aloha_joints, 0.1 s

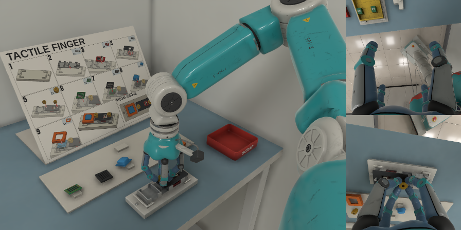R joints 16 112 -39 124 -85 58 -167, 287 -495 52, 1 -1 -100, 97 25 1, 15, tips 0 -13 124, 14 0 124, 0 15 123, -15 0 124. L joints 106 18 -66 74 -77 100 -9, 415 -49 260, 0 0 -100, 0 -100 0, 126, tips 0 73 123, 73 0 123, 0 -73 123, -73 0 123. Torso joints 472. Camera 208 36 536, 10 -85 -51, -99 -14 4
[1.856, 0.314, -1.150, 1.300, -1.346, 1.747, -0.163, 1.00, 0.000, 0.073, 0.123, 0.073, 0.000, 0.123, 0.000, -0.073, 0.123, -0.073, 0.000, 0.123, 0.274, 1.950, -0.688, 2.162, -1.476, 1.015, -2.923, 0.12, 0.000, -0.013, 0.124, 0.014, 0.000, 0.124, 0.000, 0.015, 0.123, -0.015, 0.000, 0.124, 0.472]

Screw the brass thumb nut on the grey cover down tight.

[1.856, 0.315, -1.150, 1.301, -1.346, 1.747, -0.163, 1.00, 0.000, 0.073, 0.123, 0.073, 0.000, 0.123, 0.000, -0.073, 0.123, -0.073, 0.000, 0.123, 0.274, 1.948, -0.688, 2.162, -1.478, 1.015, -2.922, 0.00, 0.000, -0.005, 0.119, 0.003, 0.000, 0.117, 0.000, 0.004, 0.117, -0.001, 0.000, 0.117, 0.472]
